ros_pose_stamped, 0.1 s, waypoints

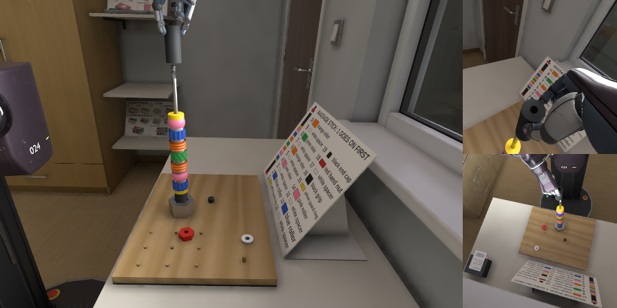R 439 -45 471, -13 36 -92, 94 34 0, 15, tips 12 19 104, 12 58 106, 5 37 54, -9 35 48, -19 35 44. Base. Camera 450 -653 472, 17 90 -41, 98 -17 2
pose: {position: {x: 0.4393, y: -0.0451, z: 0.4710}, orientation: {x: -0.565, y: -0.801, z: -0.113, w: 0.162}}
gripper: {position: 0.0154}
thumb: {thumb_x: 0.0123, thumb_y: 0.0193, thumb_z: 0.1044}
index: {index_x: 0.0122, index_y: 0.0576, index_z: 0.1056}
middle: {middle_x: 0.0055, middle_y: 0.0371, middle_z: 0.0536}
ring: {ring_x: -0.0088, ring_y: 0.0354, ring_z: 0.0479}
little: {little_x: -0.0186, little_y: 0.0348, little_z: 0.0436}
base: {forward: 0.0000, left: 0.0000, turn_left: 0.000}

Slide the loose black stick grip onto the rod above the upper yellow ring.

pose: {position: {x: 0.4365, y: -0.0388, z: 0.4630}, orientation: {x: -0.566, y: -0.800, z: -0.114, w: 0.162}}
gripper: {position: 0.0002}
thumb: {thumb_x: 0.0126, thumb_y: 0.0261, thumb_z: 0.1032}
index: {index_x: 0.0132, index_y: 0.0501, index_z: 0.1042}
middle: {middle_x: 0.0055, middle_y: 0.0371, middle_z: 0.0538}
ring: {ring_x: -0.0088, ring_y: 0.0358, ring_z: 0.0479}
little: {little_x: -0.0176, little_y: 0.0341, little_z: 0.0443}
base: {forward: -0.0002, left: 0.0002, turn_left: 0.001}
